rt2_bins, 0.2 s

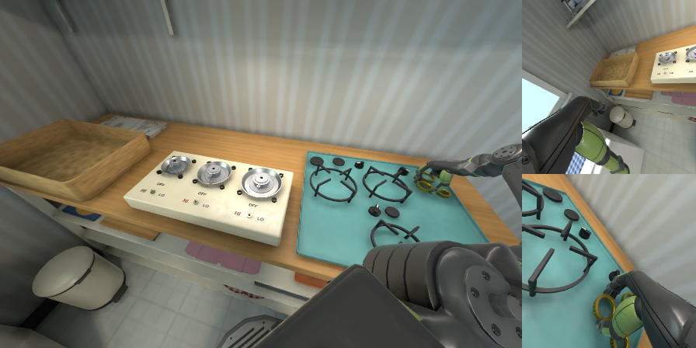R 151 -795 893, 0 0 -100, 94 -35 0, 42, tips 15 15 124, 24 72 126, 7 73 125, -9 40 58, -21 41 53. L 301 386 1290, 0 0 -100, -100 0 0, 96, tips 15 12 123, 21 -106 124, 4 -106 125, -13 -107 122, -28 -104 102. Base. Head -32 43. Camera 89 -46 1363, 62 -38 -68, -52 -85 0

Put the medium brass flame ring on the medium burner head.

0 137 143 161 127 129 138 183 128 128 128 128 128 128 128 128 128 127 129 127 128 129 127 128 128 128 128 128 128 0 128 128 128 128 128 128 128 128 128 128 128 128 128 128 128 128 128 128 128 128
